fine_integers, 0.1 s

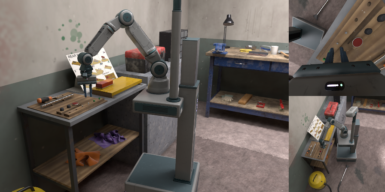R 419 315 928, -1 -1 -100, 87 50 -1, 20. Base. Camera -361 1606 1433, 29 -90 -33, -95 -31 0
41869,31494,92849,-15676,-27213,161,1997,0,0,0

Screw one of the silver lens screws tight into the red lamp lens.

41860,32338,91302,-15166,-27500,96,1997,-4,-1,-3
